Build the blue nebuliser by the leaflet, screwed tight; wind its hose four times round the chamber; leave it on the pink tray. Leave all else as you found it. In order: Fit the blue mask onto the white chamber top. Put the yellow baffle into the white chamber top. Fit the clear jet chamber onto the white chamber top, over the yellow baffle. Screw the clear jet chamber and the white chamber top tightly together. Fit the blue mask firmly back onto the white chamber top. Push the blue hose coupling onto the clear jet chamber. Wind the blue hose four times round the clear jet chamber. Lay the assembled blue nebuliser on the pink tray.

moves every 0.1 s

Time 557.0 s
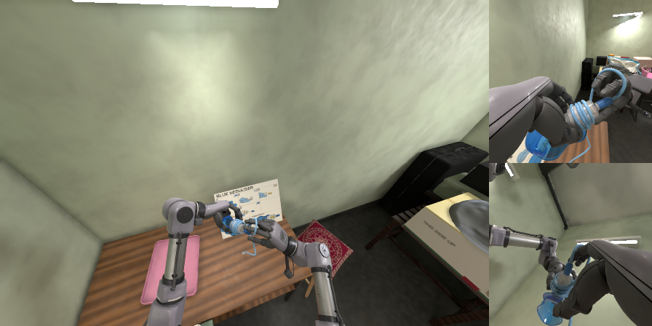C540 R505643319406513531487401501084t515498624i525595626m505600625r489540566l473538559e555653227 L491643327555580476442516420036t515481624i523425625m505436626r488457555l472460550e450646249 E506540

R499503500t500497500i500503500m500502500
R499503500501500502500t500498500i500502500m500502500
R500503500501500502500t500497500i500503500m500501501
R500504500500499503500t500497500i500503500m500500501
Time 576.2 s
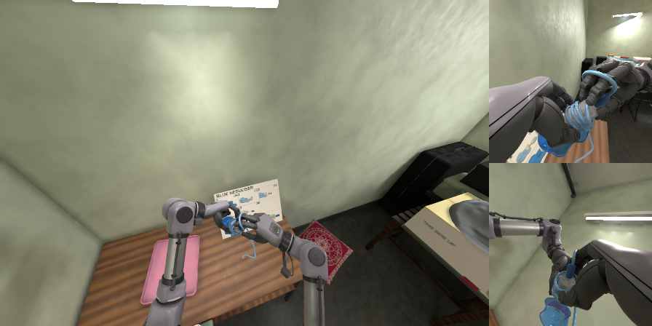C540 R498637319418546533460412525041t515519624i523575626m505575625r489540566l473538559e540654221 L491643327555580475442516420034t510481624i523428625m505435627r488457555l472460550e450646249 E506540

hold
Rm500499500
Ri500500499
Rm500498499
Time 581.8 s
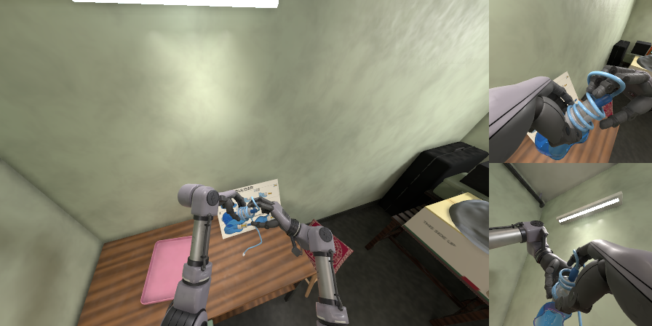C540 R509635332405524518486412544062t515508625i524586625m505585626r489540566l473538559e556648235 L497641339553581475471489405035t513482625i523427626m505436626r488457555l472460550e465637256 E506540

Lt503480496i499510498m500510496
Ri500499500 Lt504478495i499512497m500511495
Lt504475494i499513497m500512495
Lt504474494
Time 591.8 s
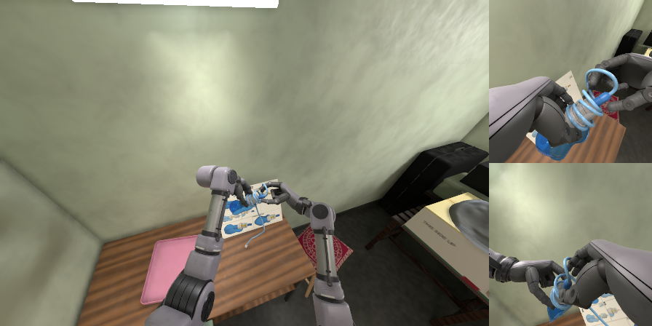C540 R520630351405530505500485599034t515522624i523572625m505571625r489540566l473538560e554639246 L505640353547583470476480405034t513480624i523428626m505436626r488457555l472460550e470622267 E506540

R497501501497497499500
R498501502498497499500
R497501501499498499500
R498502499499499499500
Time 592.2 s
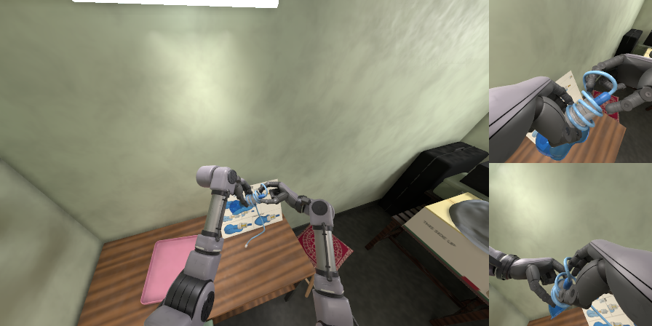C540 R519630351405531500496488599035t515522624i523572625m505571625r489540566l473538560e554638248 L505640353547583470476480405034t513480624i523428626m505436626r488457555l472460550e470622268 E506540

hold
R499501498
R499501497500499500500
R499501496
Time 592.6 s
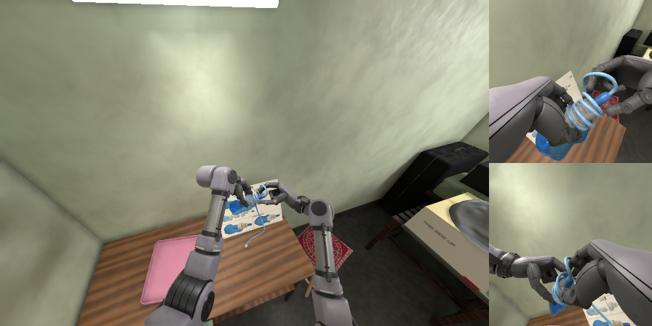C540 R519631351405532500496488599035t515522624i523572625m505571625r489540566l473538560e554638248 L505640353547583470476480405034t513480624i523428626m505436626r488457555l472460550e470622268 E506540

R500501497
hold
hold
hold
R500500500500501500500
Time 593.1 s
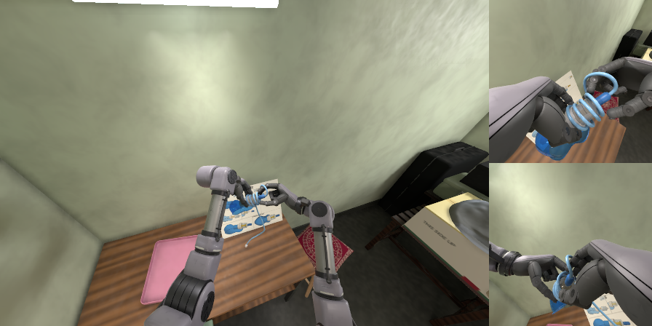C540 R519631350405532499495488599035t515522624i523572625m505572625r489540566l473538560e554639247 L505640353547583470476480405034t513480624i523428626m505436626r488457555l472460550e470622268 E506540

R499500500501502500500
R498501500502503500500
R497502500502503501500
R497502499502503501500
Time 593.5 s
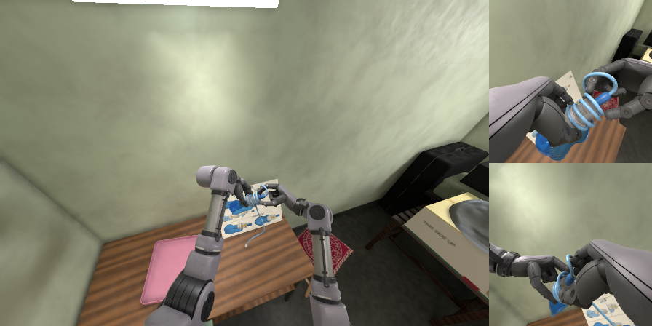C540 R518631350405531504499486599035t515522624i523572625m505572625r489540566l473538560e552640245 L505640353547583470476480405034t513480624i523428626m505436626r488457555l472460550e470622268 E506540

R497502499
R498502500501502500500
R498502501
R498502500
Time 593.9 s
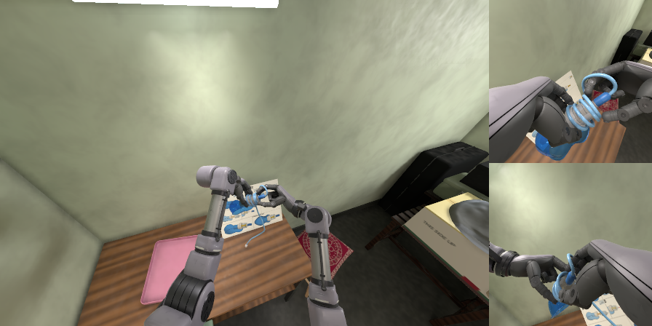C540 R517632350405531506502485599035t515522624i523572625m505572625r489540566l473538560e551641244 L505640353547583470476480405034t513480624i523428626m505436626r488457555l472460550e470622268 E506540

R497501499
R498501499
R498501500501500500500
hold
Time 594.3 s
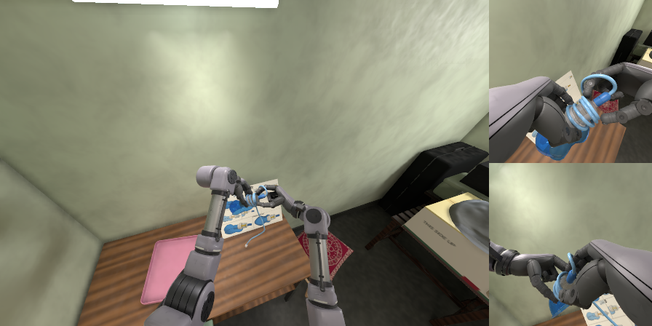C540 R516632350405531507502484599035t515522624i523572625m505572625r489540566l473538560e550641244 L505640353547583470476480405034t513480624i523428625m505436626r488457555l472460550e470622268 E506540

hold
hold
R500500500498501499500
R500500501497502498500
R499500501497503498500
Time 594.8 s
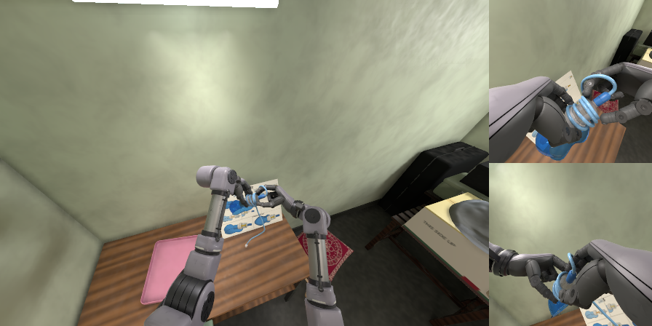C540 R516633350406533508503487599035t515521624i523572625m505571625r489540566l473538560e549641244 L505640353547583470476480405034t513480624i523428625m505436626r488457555l472460550e470622268 E506540

R498500501498503498500m500501500
R498501500
R498501500t500501500m500501501
R498502501500501500500
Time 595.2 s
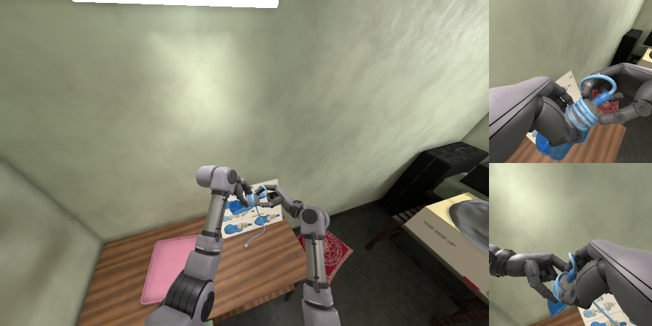C540 R516633350406534509505488599035t515521624i523572625m505572626r489540566l473538560e547642243 L505640353547583470476480405034t513480624i523428625m505436626r488457555l472460550e470622268 E506540

hold
R498502500
R498501500
hold
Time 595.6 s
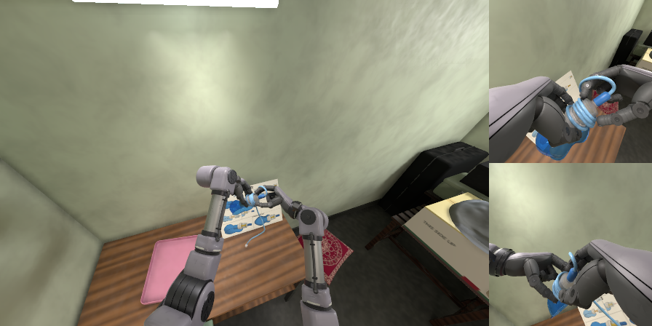C540 R515634350407534510506488599035t515521624i523572625m505572626r489540566l473538560e546642243 L505640353547583470476480405034t513480624i523428625m505436626r488457555l472460550e469622268 E506540

hold
R499500501m500500499
hold
hold
hold
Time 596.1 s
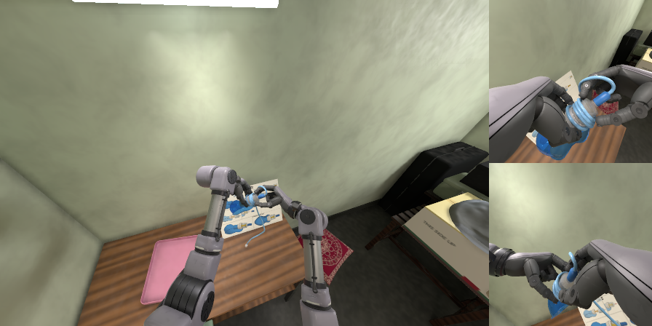C540 R515634350407534510506488599035t515521624i523572625m505572625r489540566l473538560e546642243 L505640353547583470476480405034t513480624i523428625m505436626r488457555l472460550e470622268 E506540

Rt500502500
R499501500
hold
R498501500m500501501
R498501500
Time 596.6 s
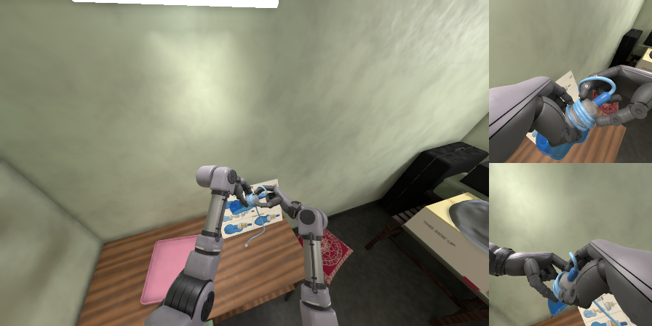C540 R514634350407534510506488599035t515522625i523572625m505572625r489540566l473538560e546642243 L505640353547583470476480405034t513480624i523428625m505436626r488457555l472460550e469622268 E506540

hold
hold
hold
Rt500504500i500498501m500496500
Rt500506500i500496501m500494500
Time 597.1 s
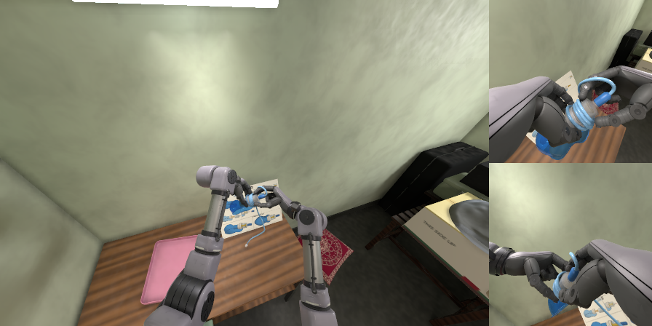C540 R514634350407534510506488599034t515522625i523571626m505571626r489540566l473538560e546642243 L505640353547583470476480405034t513480624i523428625m505436626r488457555l472460550e469622268 E506540

Ri500495500
Rt500504499i499493499m500500499
Rt500507498i500496499m500496498
Rt501517496i499492498m500492497r500500498l500500498
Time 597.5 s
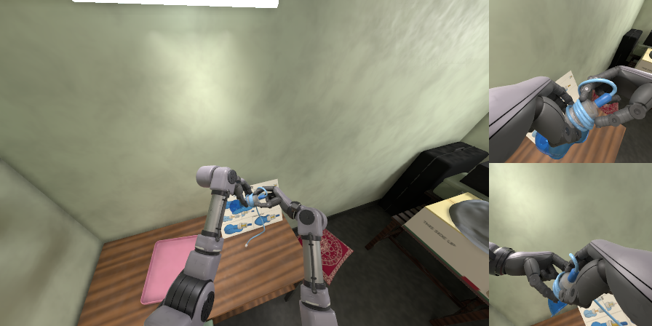C540 R514634350407534510506488599031t515522625i522567626m505569625r489540566l473538560e546642243 L505640353547583470476480405034t513480624i523428625m505436626r488457555l472460550e470622268 E506540

Rt502522495i499490498m500489497r500500497
Rl500500497
Rr500500497
Rt502523494i499490497m500489497r500500497l500500498
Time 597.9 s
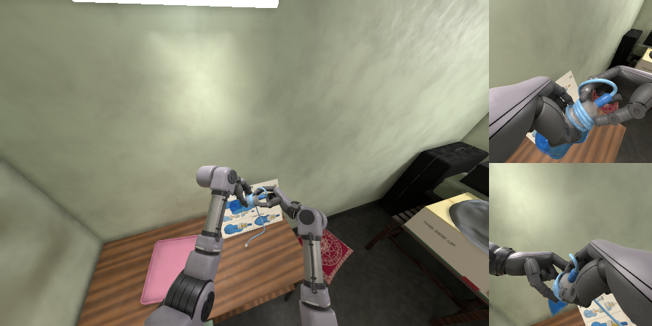C540 R514634350406534510506488599028t515523625i522566626m505568625r489540562l473538556e546642243 L505640353547583470476480405034t512480624i523428625m505436626r488457555l472460550e470622268 E506540

Rt502526492i499489496m500488496l500500498
Rt502528491i499487496m500487495r500500497l500500498
Rt502525493i499489497m500488496l500500498
Rt502521495i499491498m500490497r500501497l500501498
Rr500501497l500501498 Lt504473493i499514497m500513494l500500501
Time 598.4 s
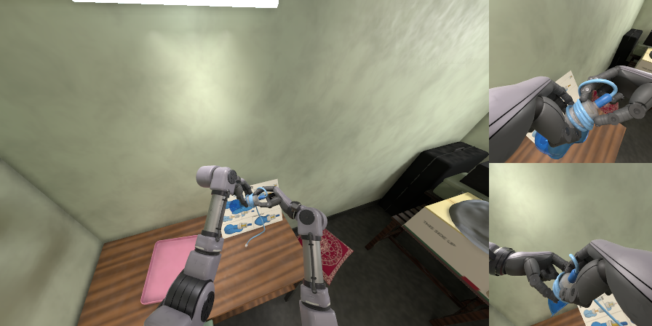C540 R514634350407534510506488599028t515524625i522566626m505568626r488541558l473538553e546642243 L505640353547583470476480405034t512480624i523428625m505436626r488457555l472460550e470622268 E506540

Rt502522494l500501498 Lt504484497i500506499m500504497r500502503l500501503
Rt502525493i499489497m500488496r500501499 Lt503501500i501495500m500488499r500501505l501502506
Rt503527492i499488496m500487495r500502499l500501499 Lt503510500i501489500m500481499r500502507l500501506
Rt503528491i499487496m500486495l500501499 Lt502512500i501490500m500480500l500501505
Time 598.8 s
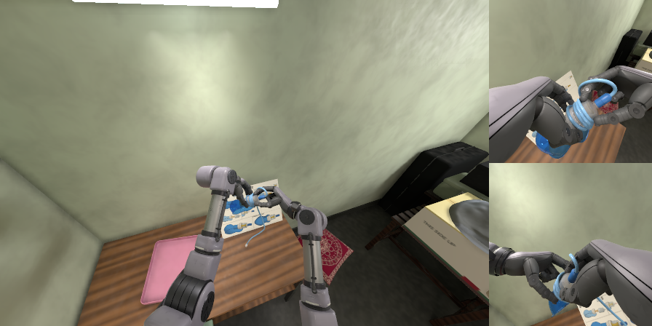C540 R514634350407534510506488599028t514524625i522565626m505568626r488543556l472539552e546642243 L505640353547583470476480405050t515485625i524420626m505421625r488459562l473461557e469622268 E506540

Rl500501499 Lt502511500i501492500m500489500r500501505l500501504
Rt502521494i499491497m500490496 Lt500504500i500498500m500497500r500501504
R500500501 Lt500499500
L498497501t500498500m500501500
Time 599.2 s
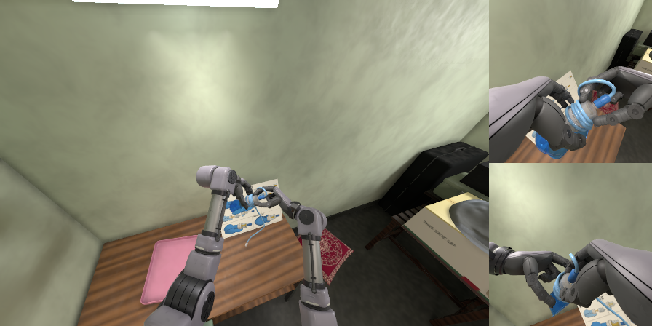C540 R514634350407534510506488599028t514524625i522566625m505568625r488543556l472540551e545642243 L505640353547583470476480405061t515491624i524415626m505415625r489460566l473462560e470622268 E506540

L493487505t500499500
L487478508
L484474510
R498502498500498501500 L485478510499500499500
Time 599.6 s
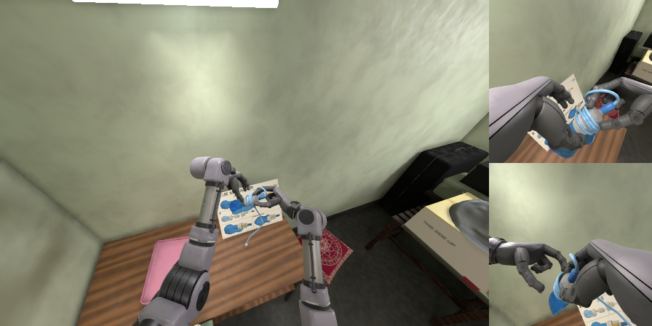C540 R514634350406534510506488599028t514524625i522566625m505568625r488543556l472540551e546642243 L500631356547583470475480405061t515491624i524415626m505416625r489460566l473462560e467618271 E506540

R493508493500492503500 L484486509499499496500
R488514489500487506500 L484497509500499492500
R486516486500485508500t502522494 L484515508500499488500
R488514485500486509500t502524493i499489497m500488496 L485529508499500484500
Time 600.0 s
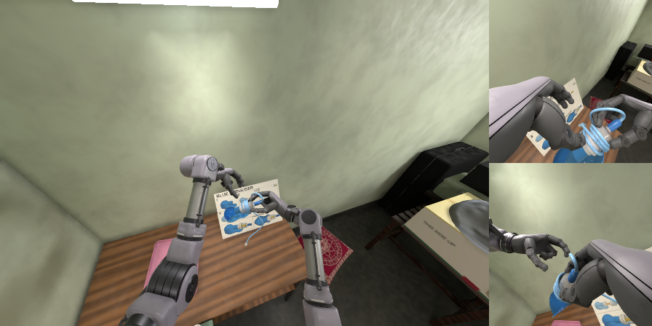C540 R509639345404526493490488599028t514524625i522566625m505568625r488543556l472540551e548641244 L494632360557576470474482405061t515491624i524415626m505416625r489460566l473462560e459617274 E506540

R491511484501486511500t503527492i499488497m500487496 L485541506499500480500
R494508484502488512500t503528491i499487496m500486495 L487544504500499479500
R497505485503489513500 L489547498499498478500
R499502485504490513500t503524493i499489497m500488496 L491545491499498478500
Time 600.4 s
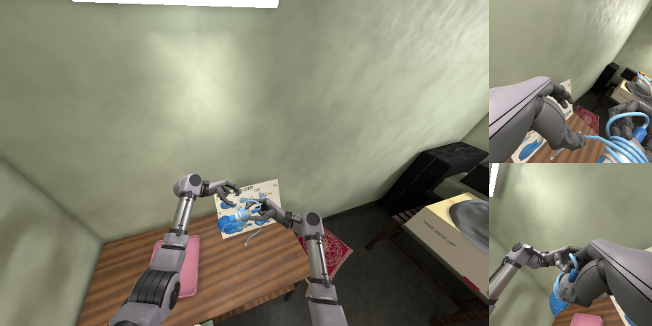C540 R506642338403510478477482595028t514524625i522565625m505568626r488543556l472540551e553641244 L490649360577556469470489405061t515491624i524416626m505416625r489460566l473462560e447624271 E506540

R503499487505492514500t503523494i499490497 L495543483499499478500
R506497487505493515500t502522494m500489496 L498543476499499478500
R509496489505495515500 L500540473499498478500
R512494491506497515500t502521494i499490497 L500540471499498479500
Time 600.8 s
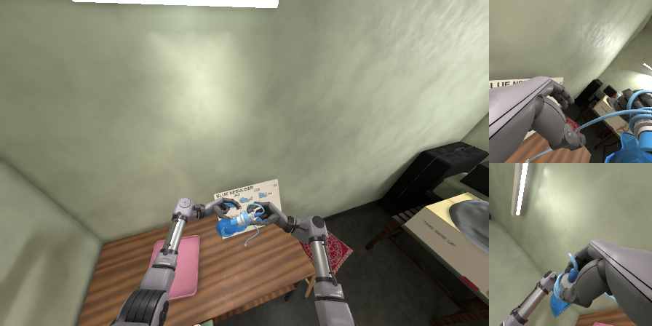C540 R509639333405492470474469591028t514524625i522566626m505568626r488543556l472540551e557640246 L490665351591530470470497405061t515491624i524416626m505416625r489460566l473462560e440634263 E506540

R514492492506499516500 L501541470499499478500
R517491493506501516500 L501535474500500481500
R518491495506502516500i499491497 L500521485500499488500
R517492496505503514500 L500505496
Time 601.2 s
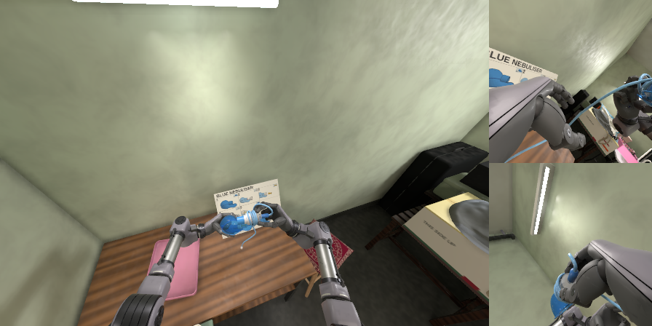C540 R516635331408474470483456588028t514524625i522566625m505568626r488543556l472540551e561639246 L490675342595510471471504404061t515491624i524416626m505416625r489460566l473462560e437636261 E506540

R511495498503502509500
hold
hold
hold
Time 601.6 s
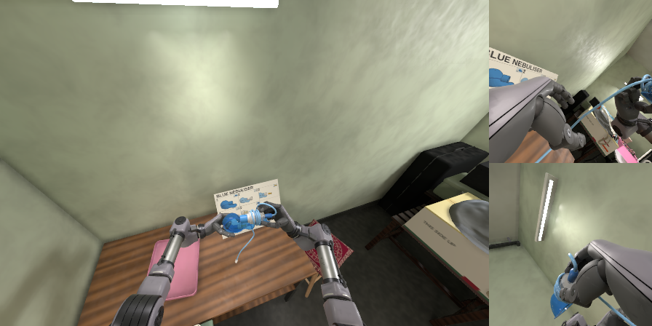C540 R518634330409470471487454588028t514524625i522566625m505568626r488543556l472540551e563638247 L490675342595510471471503404061t515491624i524416626m505416625r489460566l473462560e437636261 E506540

hold
hold
hold
hold
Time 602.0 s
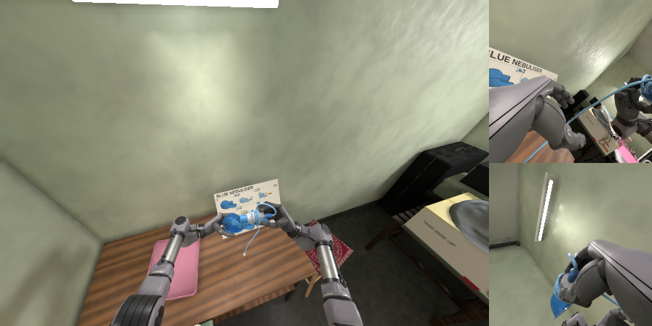C540 R518634330409470471487454588028t514524625i522566625m505568626r488543556l472540551e562638247 L490675342595510471471503404061t515491624i524416626m505416625r489460566l473462560e437636261 E506540

hold
hold
hold
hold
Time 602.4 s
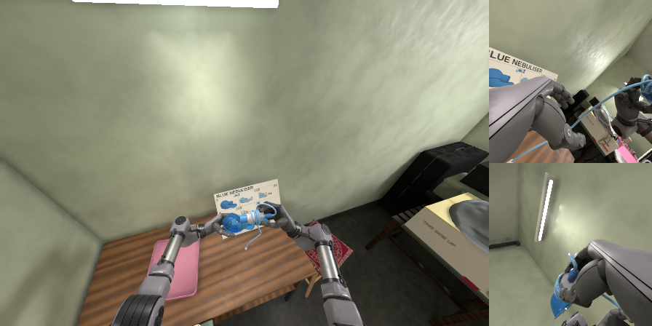C540 R518634330409470471487454588028t514524625i522566625m505568626r488543556l472540551e562638247 L490675342595510471471503404061t515491624i524416626m505416625r489460566l473462560e437636261 E506540

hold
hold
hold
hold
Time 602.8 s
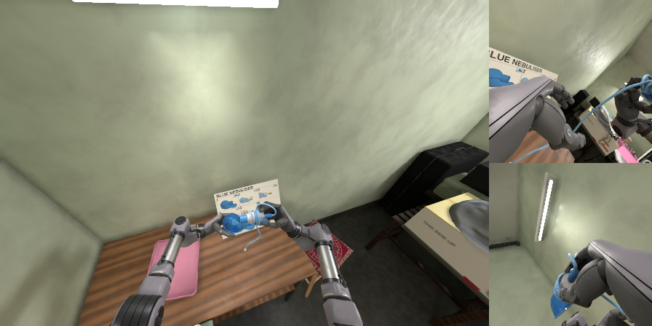C540 R518634330409470471487454588028t514524625i522566625m505568626r488543556l472540551e562638247 L490675342595510471471503404061t515491624i524416626m505416625r489460566l473462560e437636261 E506540

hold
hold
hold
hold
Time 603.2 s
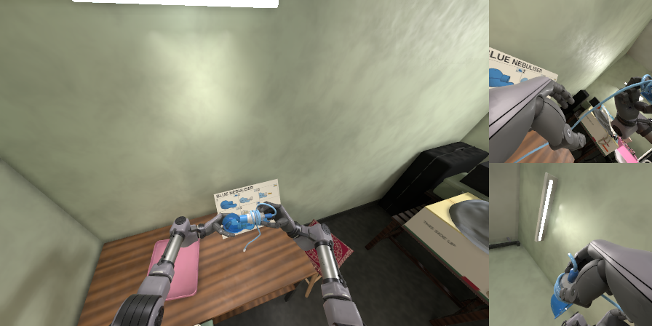C540 R518634330409470471487454588028t514524625i522566625m505568626r488543556l472540551e562638247 L490675342595510471471503404061t515491624i524416626m505416625r489460566l473462560e437636261 E506540

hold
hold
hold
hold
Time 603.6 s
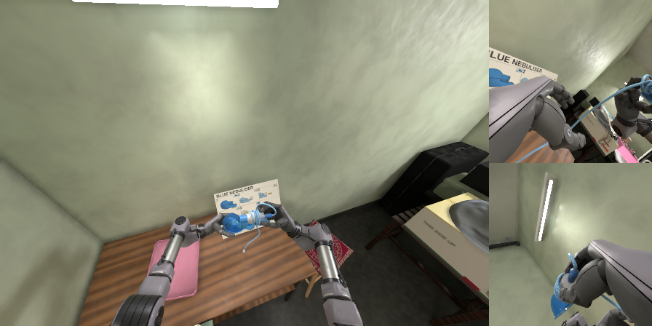C540 R518634330409470471487454588028t514524625i522566625m505568626r488543556l472540551e562638247 L490675342595510471471503404061t515491624i524416626m505416625r489460566l473462560e437636261 E506540

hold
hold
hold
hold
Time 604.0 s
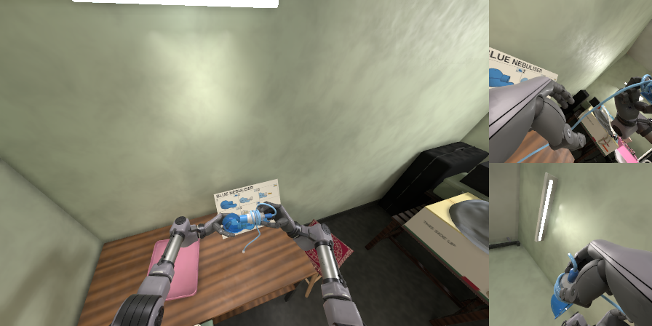C540 R518634330409470471487454588028t514524625i522566625m505568626r488543556l472540551e562638247 L490675342595510471471503404061t515491624i524416626m505416625r489460566l473462560e437636261 E506540

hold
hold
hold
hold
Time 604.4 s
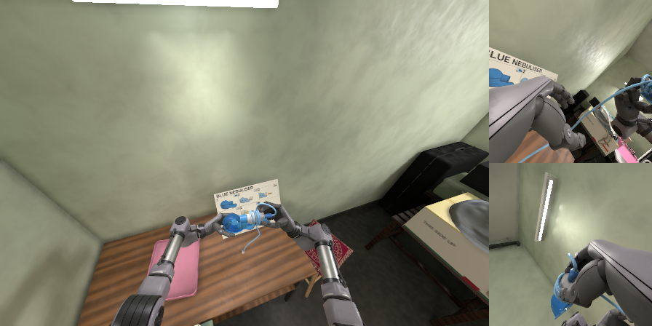C540 R518634330409470471487454588028t514524625i522566625m505568626r488543556l472540551e562638247 L490675342595510471471503404061t515491624i524416626m505416625r489460566l473462560e437636261 E506540

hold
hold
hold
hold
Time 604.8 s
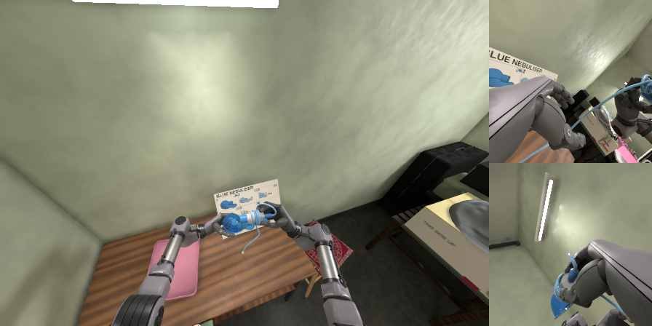C540 R518634330409470471487454588028t514524625i522566625m505568626r488543556l472540551e562638247 L490675342595510471471503404061t515491624i524416626m505416625r489460566l473462560e437636261 E506540

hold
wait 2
L501500500500499499500i500499500
L508500500500491494500t500496500i500503500m500504500
L515500499499483489500t500493500i499506500m500507500
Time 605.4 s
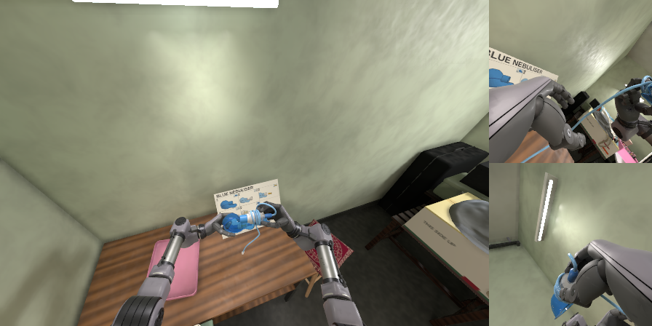C540 R518634330409470471487454588028t514524625i522566625m505568626r488543556l472540551e562638247 L491675343597507476475504403059t515490624i524416626m505416625r489460566l473462560e437639258 E506540

L520501497499479486500t500490500i499510500m500510500
L520499498499479486500t500489500i499511500m500511500
L519498500499483489500t500490500i499511500m500507500
L518499500499487492500t500497500i499506500m500505500
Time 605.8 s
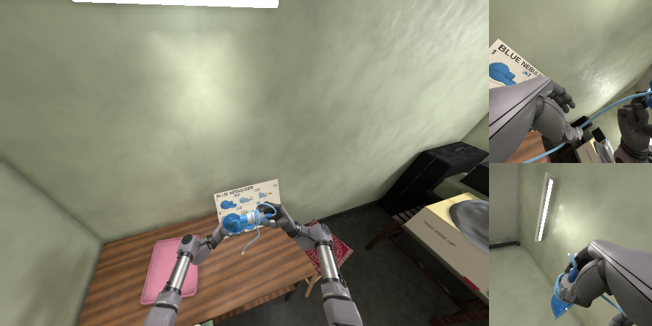C540 R518634330409470471487454588028t514524625i522566625m505568626r488543556l472540551e562638247 L499674343599490502503505400035t515478625i523429626m505429625r489460566l473462560e442650244 E506540

L516498501500492495500t500497500i500504500m500504500
L515498501i500503499m500502499
L515497502t500490498i500506499m500505499r500500498l500500498
L515498502t500498500i500500499m500501500r500500499l500500499
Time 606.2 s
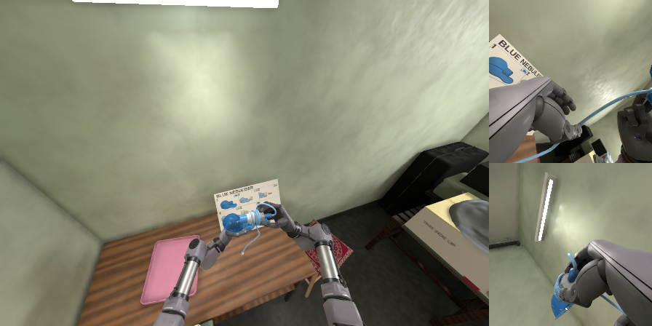C540 R518634330409470471487454588028t514524625i522566625m505568626r488543556l472540551e562638247 L505673344599485509510505401025t515474624i522434625m505433625r489460566l473462559e447650242 E506540

L515498501i500498500r500500501
L514498501r500500501l500500501
L510498501
hold
